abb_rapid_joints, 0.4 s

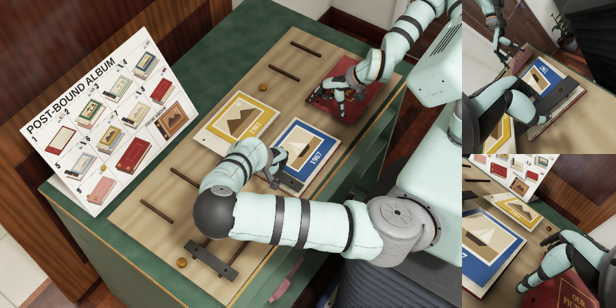R joints 74 73 -81 141 55 -77 126, 410 -145 79, 0 25 -97, 100 1 0, 57, tips 13 -8 104, 13 87 104, 6 36 62. L joints 102 60 -112 114 130 -27 -39, 409 90 52, -2 1 -100, 2 100 1, 14, tips 13 -21 104, 12 -56 105, 6 -38 52. Torso joints 224. Base. Camera -5 711 1226, 38 -42 -82, -80 -60 -6
T_ROB_R: MoveAbsJ [74.1,73.3,-81.1,141.1,55.5,-76.8,125.6], vmax, fine, tool0;
T_ROB_R: g_MoveTo 56.9;
T_ROB_R: Set_thumb [12.9,-8.0,104.1];
T_ROB_R: Set_index [13.0,86.9,104.4];
T_ROB_R: Set_middle [5.7,36.1,62.0];
T_ROB_L: MoveAbsJ [102.5,60.1,-112.4,114.3,129.6,-27.1,-38.6], vmax, fine, tool0;
T_ROB_L: g_MoveTo 13.8;
T_ROB_L: Set_thumb [12.5,-20.8,104.1];
T_ROB_L: Set_index [12.4,-56.4,105.5];
T_ROB_L: Set_middle [5.7,-38.0,52.5];
Set_torso [224.1];
Set_base [0.0,0.0,0.0];

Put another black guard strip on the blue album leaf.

T_ROB_R: Set_thumb [13.1,-7.7,103.8];
T_ROB_R: Set_index [13.3,87.7,104.3];
T_ROB_R: Set_middle [5.7,36.1,61.9];
T_ROB_L: MoveAbsJ [102.3,59.6,-112.3,113.9,129.5,-27.0,-38.5], vmax, fine, tool0;
T_ROB_L: g_MoveTo 0.0;
T_ROB_L: Set_thumb [14.1,-30.6,102.4];
T_ROB_L: Set_index [14.0,-45.9,102.9];
T_ROB_L: Set_middle [5.7,-38.1,52.4];
Set_base [0.1,0.0,0.0];
